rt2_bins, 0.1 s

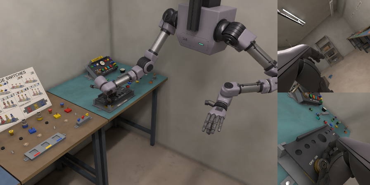R 444 -394 60, -1 0 -100, -89 -47 1, 16, tips 15 25 108, 23 67 110, 5 44 63, -12 42 56, -28 40 51. L 379 373 228, 61 22 -77, -72 -26 -64, 96, tips 15 12 123, 26 -105 124, 5 -106 125, -16 -106 122, -40 -102 103. Base. Camera 1256 893 981, -56 -67 -49, -77 64 1

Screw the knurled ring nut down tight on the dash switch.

0 128 128 128 128 128 127 253 129 127 129 128 128 128 128 128 128 128 128 128 128 128 128 128 128 128 128 128 128 0 128 128 128 128 128 128 128 128 128 128 128 128 128 128 128 128 128 128
